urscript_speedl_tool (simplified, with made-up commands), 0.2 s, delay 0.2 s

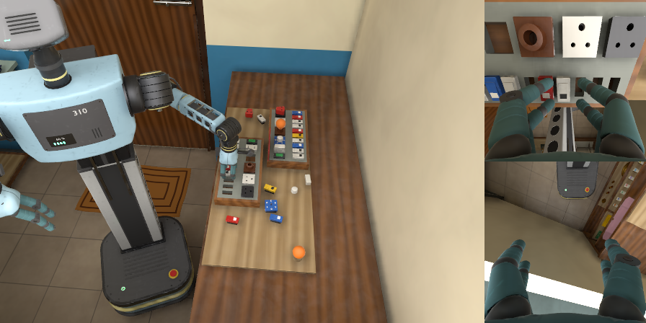R -506 705 411, 0 100 0, 95 0 30, 112, tips 19 -66 131, 19 66 131, -19 66 131, -19 -66 131. L -50 1054 859, -1 100 1, -9 1 -100, 34, tips 19 25 131, 19 -25 130, -19 -25 130, -19 26 131. Base. Camera 1132, 0 76 65, 100 0 0

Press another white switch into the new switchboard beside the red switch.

right: speedl(in_tool([0.000, 0.000, 0.000, 0.00, 0.00, 0.00]), a=5)
right: rq_move(0)
right: set_thumb([0.000, 0.000, 0.000])
right: set_index([0.000, 0.000, 0.000])
right: set_middle([0.000, 0.000, 0.000])
right: set_ring([0.000, 0.000, 0.000])
left: speedl(in_tool([0.002, 0.002, 0.003, 0.00, 0.00, 0.00]), a=5)
left: rq_move(234)
left: set_thumb([0.000, -0.013, 0.000])
left: set_index([0.000, 0.023, 0.002])
left: set_middle([0.000, 0.016, -0.001])
left: set_ring([0.000, -0.019, 0.000])
set_base([0.000, 0.000, 0.00])
